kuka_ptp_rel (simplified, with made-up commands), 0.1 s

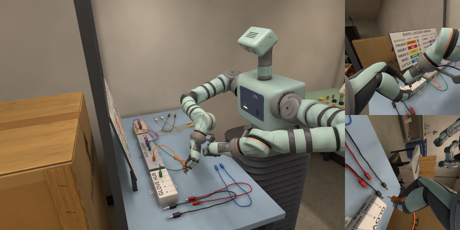R joints 88 10 -70 81 59 -76 31, 516 179 973, 55 -18 -82, 28 96 -2, 2, tips 15 28 104, 14 47 105, 6 38 53. L joints 30 102 -28 124 133 -24 14, 439 243 1057, 1 -64 -77, -95 25 -21, 14, tips 13 -20 104, 13 -58 105, 5 -36 62. Torso joints 248. Base. Camera 768 889 1535, -26 -88 -40, -95 30 -5

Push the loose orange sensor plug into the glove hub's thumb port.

R: PTP_REL {A1 -0.75, A2 -0.57, A3 -0.61, A4 -3.28, A5 -2.03, A6 3.70, A7 -2.65}
R: GRIP(0.4)
R: SET_thumb({thumb_x 0.0, thumb_y 1.7, thumb_z -0.9})
R: SET_index({index_x 0.4, index_y -2.0, index_z -1.5})
L: GRIP(14.4)
